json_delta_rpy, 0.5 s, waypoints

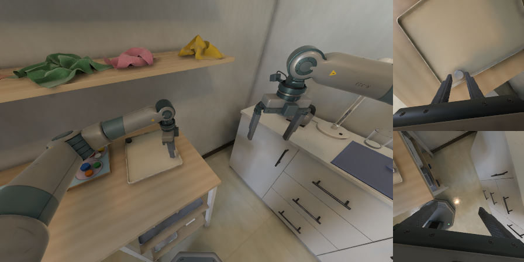R 515 -272 240, 0 0 -100, 0 -100 0, 128. L 601 134 44, 0 0 -100, 100 6 0, 40. Base. Camera 141 0 585, 76 1 -65, 1 -100 0

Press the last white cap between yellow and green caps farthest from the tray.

{"right": {"position": {"x": 0.1, "y": 0.2, "z": 0.0}, "rotation": {"roll": -0.1, "pitch": 0.1, "yaw": 0.0}}, "left": {"position": {"x": 1.1, "y": -0.2, "z": -18.3}, "rotation": {"roll": 0.0, "pitch": 0.1, "yaw": 1.7}}}
